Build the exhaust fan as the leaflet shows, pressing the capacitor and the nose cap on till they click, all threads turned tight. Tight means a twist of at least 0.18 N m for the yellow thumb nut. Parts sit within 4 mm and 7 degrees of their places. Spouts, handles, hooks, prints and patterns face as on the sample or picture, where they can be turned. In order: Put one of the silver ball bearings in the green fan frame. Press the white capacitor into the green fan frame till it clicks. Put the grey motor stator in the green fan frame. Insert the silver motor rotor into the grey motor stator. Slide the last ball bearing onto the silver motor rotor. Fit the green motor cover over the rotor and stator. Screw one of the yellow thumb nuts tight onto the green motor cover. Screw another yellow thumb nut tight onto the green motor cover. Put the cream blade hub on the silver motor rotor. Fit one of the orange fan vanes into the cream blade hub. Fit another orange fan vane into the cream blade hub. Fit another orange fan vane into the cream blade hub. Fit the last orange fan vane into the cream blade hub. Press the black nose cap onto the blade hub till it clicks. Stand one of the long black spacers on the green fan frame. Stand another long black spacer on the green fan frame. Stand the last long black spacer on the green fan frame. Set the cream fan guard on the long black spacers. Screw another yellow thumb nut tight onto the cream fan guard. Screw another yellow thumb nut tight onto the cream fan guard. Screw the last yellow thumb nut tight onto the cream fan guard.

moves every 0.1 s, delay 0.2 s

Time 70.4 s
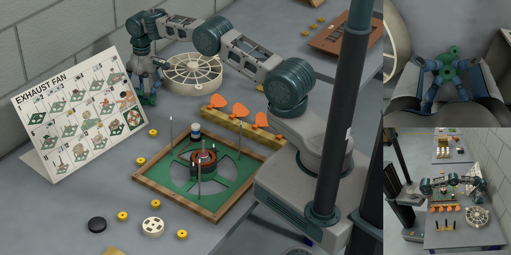C538 R458794676500600500403500478035t500474656i527500657m500527657r473500657e515716633

R511450479500509500500
R512453476499510500500
R517464469499513500500
R521476460499516499500
R524482455499518499500
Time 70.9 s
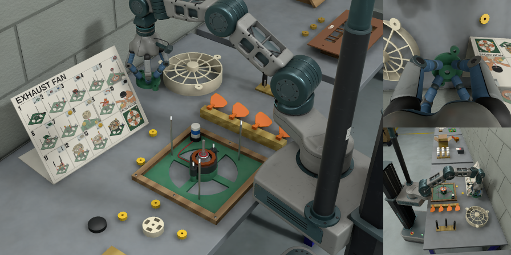C538 R463770666499600501400499492035t500474656i527500657m500527657r473500657e524696627

R524485454499519499500
R524486454499520500500
R524486454499519500500
R525486454499519499500
R524486454499520499500
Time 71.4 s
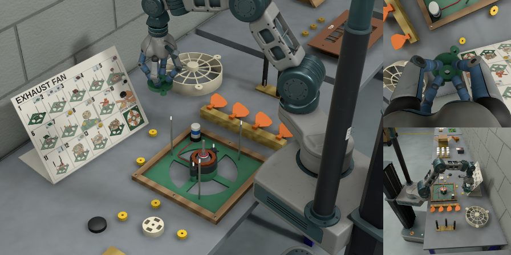C538 R476759641499600501404499528034t500474656i527500657m500527657r473500657e543676613

R523486454499520499500
R524487453499519499500
R524491453499519500500
R524497454499519500500
R524504454499519499500e523496492
